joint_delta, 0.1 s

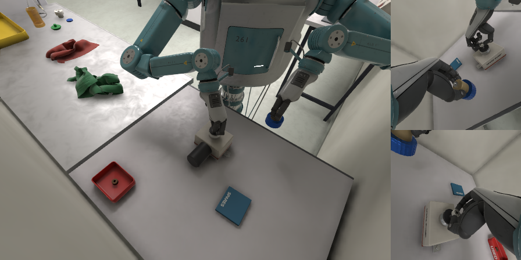R joints 46 40 -51 130 30 -89 49, 444 -136 100, 0 0 -100, 96 27 0, 5, tips 17 33 105, 18 61 107, 7 44 63. L joints 84 38 -78 130 53 -79 56, 424 57 175, 0 0 -100, -82 57 0, 25, tips 15 -26 125, 23 -67 126, 7 -67 125. Torso joints 285. Base. Camera 855 -209 622, -61 1 -79, -2 100 3

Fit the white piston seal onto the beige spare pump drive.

R508500506505510489500502t500498500i501501499m500500500 L501500500501501499500485t502489497i500507498m500504499 B500500500
